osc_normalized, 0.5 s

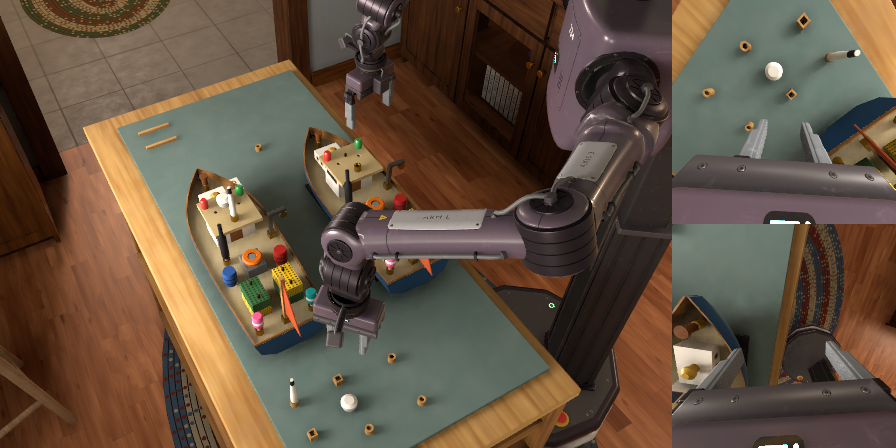R 500 -147 133, 0 0 -100, -60 -80 0, 110. L 465 461 109, 0 0 -100, 98 -20 0, 44. Base. Camera 382 1089 1135, 11 -66 -75, -99 -15 -1

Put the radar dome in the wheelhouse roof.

[0.000, 0.002, 0.000, 0.000, 0.000, 0.000, -1.00, -0.055, 0.395, -0.156, 0.000, 0.003, -0.265, 0.20, 0.000, 0.000, 0.000]
